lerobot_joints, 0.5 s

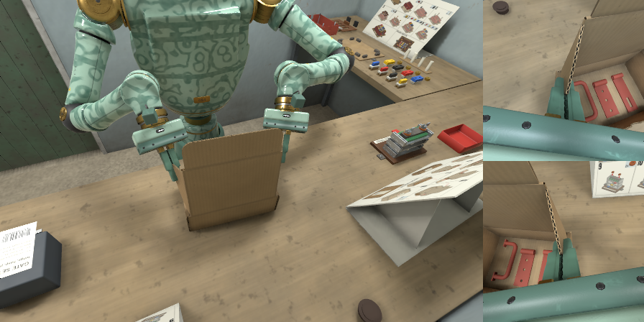R joints 39 28 -36 124 53 -106 65, 533 -135 163, 72 19 -67, 28 -96 4, 2. L joints 62 46 -64 121 59 -79 64, 540 131 158, 66 -31 -68, -47 -88 -6, 2. Torso joints 322. Base. Camera 916 -122 624, -62 24 -74, 30 95 6
{"right_j1.pos": 39.4, "right_j2.pos": 27.5, "right_j3.pos": -36.4, "right_j4.pos": 124.2, "right_j5.pos": 53.3, "right_j6.pos": -106.2, "right_j7.pos": 65.2, "right_grip.pos": 2, "left_j1.pos": 62.2, "left_j2.pos": 45.8, "left_j3.pos": -63.8, "left_j4.pos": 120.7, "left_j5.pos": 58.8, "left_j6.pos": -78.6, "left_j7.pos": 63.8, "left_grip.pos": 2, "t1.pos": 321.5, "forward.pos": 0.0, "left.pos": 0.0, "turn_left.pos": 0.0}

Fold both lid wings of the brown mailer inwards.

{"right_j1.pos": 33.4, "right_j2.pos": 14.9, "right_j3.pos": -47.2, "right_j4.pos": 122.6, "right_j5.pos": 21.2, "right_j6.pos": -116.6, "right_j7.pos": 94.5, "right_grip.pos": 0, "left_j1.pos": 55.5, "left_j2.pos": 27.4, "left_j3.pos": -64.2, "left_j4.pos": 120.7, "left_j5.pos": 49.3, "left_j6.pos": -118.0, "left_j7.pos": 110.4, "left_grip.pos": 0, "t1.pos": 321.2, "forward.pos": -0.1, "left.pos": 0.1, "turn_left.pos": 0.0}
